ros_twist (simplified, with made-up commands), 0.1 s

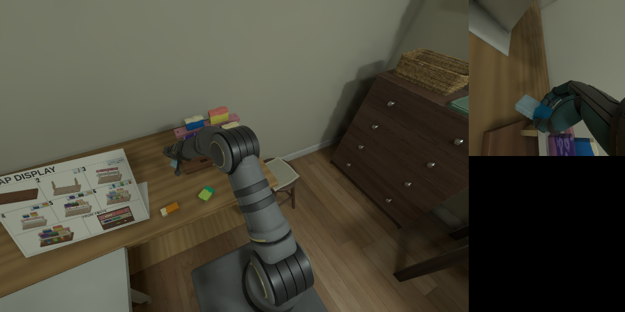R 646 128 87, 36 -23 -90, 74 65 13, 27, tips 13 19 104, 19 59 105, 5 59 105. Base. Camera 12 127 735, 61 -28 -74, -41 -91 0

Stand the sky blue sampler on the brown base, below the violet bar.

twist: {linear: {x: -0.017, y: -0.069, z: 0.013}, angular: {x: -0.46, y: -0.22, z: 0.51}}
gripper: {position: 0.012}
thumb: {thumb_x: 0.000, thumb_y: 0.000, thumb_z: 0.000}
index: {index_x: 0.000, index_y: 0.000, index_z: 0.000}
middle: {middle_x: 0.000, middle_y: 0.000, middle_z: 0.000}
cmd_vel: {linear: {x: 0.000, y: 0.000}, angular: {z: 0.00}}
